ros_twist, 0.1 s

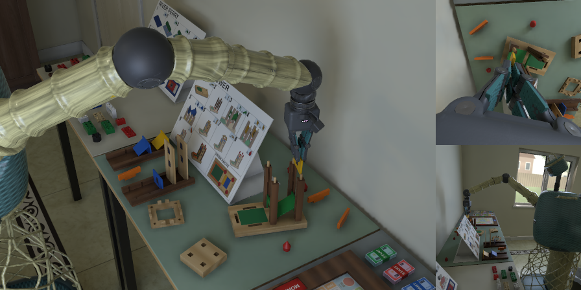R 882 -361 242, 1 0 -100, -97 22 -1, 4. Base. Camera 216 -1400 1140, 31 75 -58, 92 -39 -2

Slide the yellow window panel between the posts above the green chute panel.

twist: {linear: {x: -0.003, y: 0.000, z: -0.020}, angular: {x: 0.00, y: 0.00, z: 0.00}}
gripper: {position: 0.000}
cmd_vel: {linear: {x: 0.000, y: 0.000}, angular: {z: 0.00}}
